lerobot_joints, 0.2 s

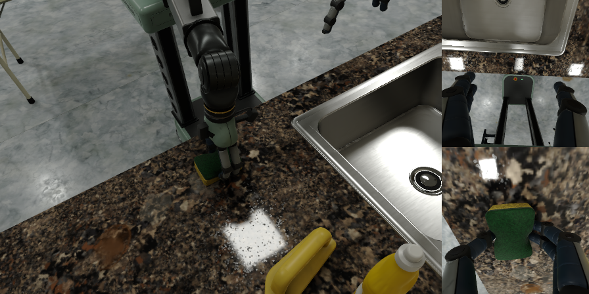R joints 12 88 191 -7 -86 -11, 651 -332 934, 2 -13 -99, 100 -2 2, 51, tips 0 -38 146, 12 31 146, -12 30 146. L joints -11 107 150 0 -107 101, 587 68 1111, 0 0 -100, 0 -100 0, 126, tips 0 75 145, 12 -74 147, -12 -74 147. Torso joints 683. Camera 1070 -484 1549, -58 22 -78, 48 87 -11
{"right_j1.pos": 12.2, "right_j2.pos": 88.5, "right_j3.pos": 190.9, "right_j4.pos": -7.2, "right_j5.pos": -86.0, "right_j6.pos": -10.7, "right_grip.pos": 41, "right_thumb_x.pos": 0.0, "right_thumb_y.pos": -38.0, "right_thumb_z.pos": 145.6, "right_index_x.pos": 11.5, "right_index_y.pos": 30.8, "right_index_z.pos": 146.4, "right_middle_x.pos": -11.5, "right_middle_y.pos": 30.0, "right_middle_z.pos": 146.1, "left_j1.pos": -10.7, "left_j2.pos": 106.5, "left_j3.pos": 149.8, "left_j4.pos": 0.0, "left_j5.pos": -106.6, "left_j6.pos": 100.8, "left_grip.pos": 100, "left_thumb_x.pos": 0.0, "left_thumb_y.pos": 75.2, "left_thumb_z.pos": 145.4, "left_index_x.pos": 11.5, "left_index_y.pos": -74.1, "left_index_z.pos": 146.5, "left_middle_x.pos": -11.5, "left_middle_y.pos": -74.1, "left_middle_z.pos": 146.5, "t1.pos": 683.0}

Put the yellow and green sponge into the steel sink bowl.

{"right_j1.pos": 6.1, "right_j2.pos": 89.4, "right_j3.pos": 189.2, "right_j4.pos": -7.0, "right_j5.pos": -87.9, "right_j6.pos": -4.8, "right_grip.pos": 29, "right_thumb_x.pos": 0.0, "right_thumb_y.pos": -34.9, "right_thumb_z.pos": 145.5, "right_index_x.pos": 11.5, "right_index_y.pos": 27.9, "right_index_z.pos": 145.9, "right_middle_x.pos": -11.5, "right_middle_y.pos": 27.5, "right_middle_z.pos": 146.1, "left_j1.pos": -6.2, "left_j2.pos": 106.6, "left_j3.pos": 147.2, "left_j4.pos": 0.0, "left_j5.pos": -106.6, "left_j6.pos": 96.3, "left_grip.pos": 100, "left_thumb_x.pos": 0.0, "left_thumb_y.pos": 75.2, "left_thumb_z.pos": 145.4, "left_index_x.pos": 11.5, "left_index_y.pos": -74.1, "left_index_z.pos": 146.5, "left_middle_x.pos": -11.5, "left_middle_y.pos": -74.1, "left_middle_z.pos": 146.5, "t1.pos": 682.9}
